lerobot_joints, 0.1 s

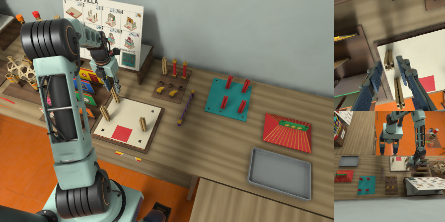R joints -26 40 -3 95 3 45 22, 513 217 918, 0 0 -100, -1 -100 0, 36. Torso joints 396. Base. Camera -15 -245 1745, 50 19 -85, 31 -95 -3
{"j1.pos": -26.2, "j2.pos": 40.3, "j3.pos": -2.9, "j4.pos": 95.1, "j5.pos": 3.0, "j6.pos": 44.6, "j7.pos": 22.1, "grip.pos": 26, "t1.pos": 396.1, "forward.pos": 0.0, "left.pos": 0.0, "turn_left.pos": 0.0}

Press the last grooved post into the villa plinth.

{"j1.pos": -25.6, "j2.pos": 36.2, "j3.pos": -3.1, "j4.pos": 92.7, "j5.pos": 2.7, "j6.pos": 51.1, "j7.pos": 21.7, "grip.pos": 26, "t1.pos": 396.1, "forward.pos": -0.1, "left.pos": 0.0, "turn_left.pos": 0.0}
